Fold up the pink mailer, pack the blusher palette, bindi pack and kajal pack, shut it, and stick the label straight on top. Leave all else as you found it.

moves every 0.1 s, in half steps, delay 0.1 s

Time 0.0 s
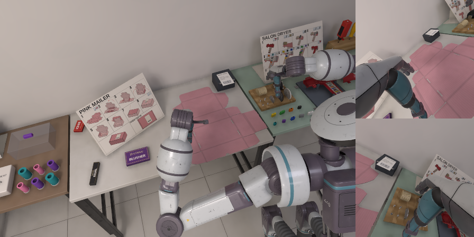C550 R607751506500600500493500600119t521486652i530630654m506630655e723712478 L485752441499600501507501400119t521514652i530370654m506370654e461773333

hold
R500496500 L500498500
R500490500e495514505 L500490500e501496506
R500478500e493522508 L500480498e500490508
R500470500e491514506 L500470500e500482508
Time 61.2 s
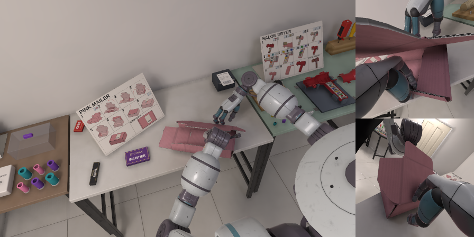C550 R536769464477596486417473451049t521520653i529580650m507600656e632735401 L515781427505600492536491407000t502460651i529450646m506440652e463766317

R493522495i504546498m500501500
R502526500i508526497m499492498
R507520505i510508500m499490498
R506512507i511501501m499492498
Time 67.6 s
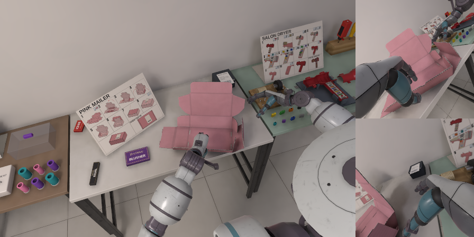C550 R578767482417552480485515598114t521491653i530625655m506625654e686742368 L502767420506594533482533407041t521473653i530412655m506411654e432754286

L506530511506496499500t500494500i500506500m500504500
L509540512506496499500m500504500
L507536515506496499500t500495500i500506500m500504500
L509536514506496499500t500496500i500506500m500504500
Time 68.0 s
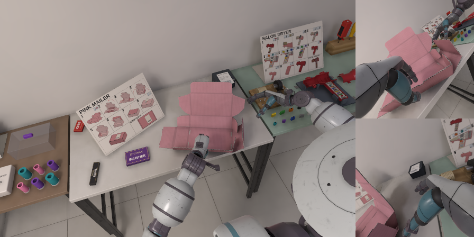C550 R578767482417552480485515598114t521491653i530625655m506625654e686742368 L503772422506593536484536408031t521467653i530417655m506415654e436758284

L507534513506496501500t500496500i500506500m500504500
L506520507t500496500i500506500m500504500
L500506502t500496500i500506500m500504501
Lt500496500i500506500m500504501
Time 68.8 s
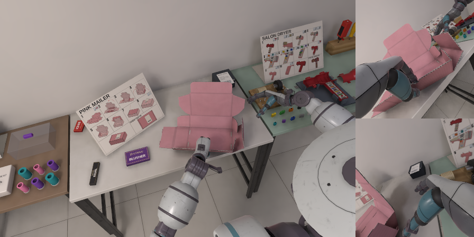C550 R578766482417552480485515598114t521491653i530625655m506625654e686742368 L504778425505592540487540409008t522457653i530432655m506426655e441762282

Lt500495500m500506499
Lt500500499i500502499m500506500
Lt501488496i499511496m500503498
Lt502476490i499519492m500505496
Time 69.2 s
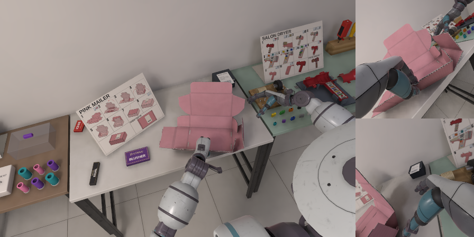C550 R579766482417552480485515598114t521491653i530625655m506625654e686742368 L504778425505592540487540409001t522455654i530434656m506433655e441762282

L500500502498498500500t504467486i499524490m500507495
L502498508486498501500i498523489
L503496514474500504500
L502496520466502505500i499523489
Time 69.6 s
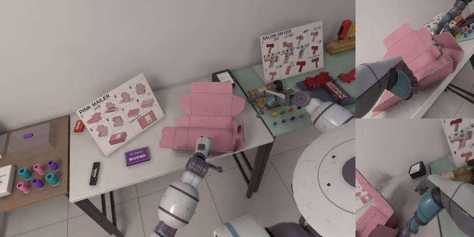C550 R578766482417552480485515598114t521491653i530625655m506625654e686742368 L504778425505593536488536408000t521453653i529436655m506434653e441762285

L504496520464502506500
L504498518464500506500
L504498518464500506500
L504498518466502505500
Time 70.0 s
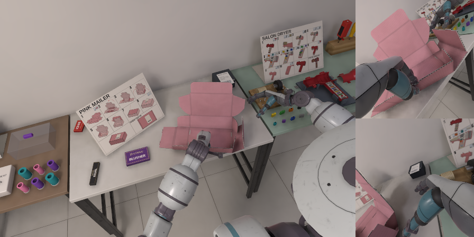C550 R578767482417552480485515598114t521491653i530625655m506625654e686742368 L504778428501599513487513402000t522453653i530436655m506435653e441757302

L503496516470502504500
L504496507482498502500
L504498501492494502500
L507498496498492500500
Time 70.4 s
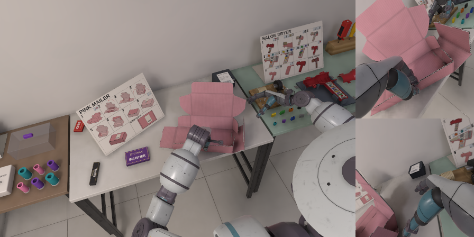C550 R579767482417552480485515598114t521491653i530625655m506625654e686742368 L505777430499600494486494401000t522453653i530436655m506435653e443753315

L511498495500488500500
L513500495500482500500
L516502497500478502500
L518500496498476502500
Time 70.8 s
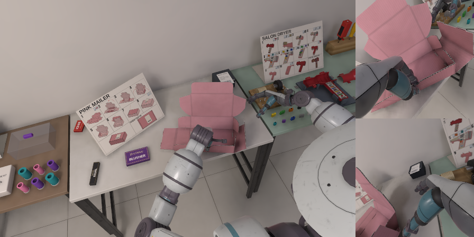C550 R578766482417552480485515598114t521491653i530625655m506625654e686742368 L507777429500600493496493400000t521453653i530436655m506434653e446755316

L520500496498476502500
L520500496500478500500
L520500496500478500500e523510511
L516500497498480502500
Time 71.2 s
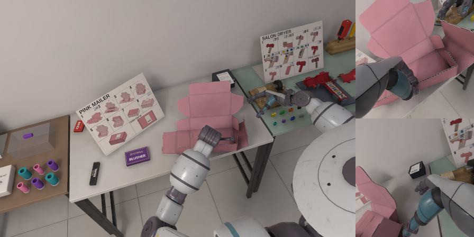C550 R579766482417552480485515598114t521491653i530625655m506625654e686742368 L511777428501600493513493401000t521453653i530437655m505433653e451759317

L512500499498484502500
L510502500500488500500
L506502501500492500500
hold
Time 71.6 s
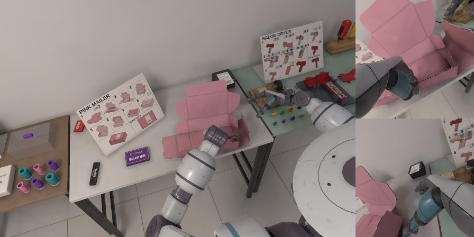C550 R579767482417552480485515598114t521491653i530625655m506625654e686742368 L514777428501600493525493403000t521453653i530437655m505433653e455760319

L500500500
hold
hold
R491514488490500502500 L501500504489500498500
R482526475482502504500 L502502508481500498500
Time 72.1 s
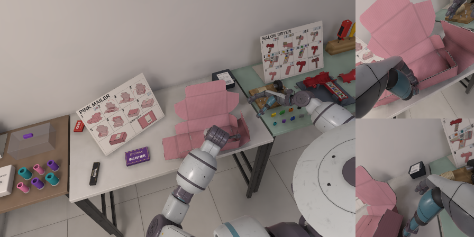C550 R579766482417552480485515598114t521491653i530625655m506625654e686742368 L514777428501600493526493404000t521453653i530437655m505433653e456761319

R479532472480504504500 L502508510485500499500
R482528475482502504500 L501514504496500501500
R488518482 L502518498502500502500
R494508493496500499500 L501524496504500501500
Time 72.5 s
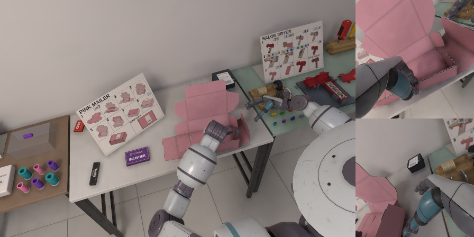C550 R575772477415547475486527595114t521491653i530625655m506625654e685744367 L514778429502599485526485405000t521453653i530437655m506433653e458759324

hold
L500524500500500500500
L500524500
hold
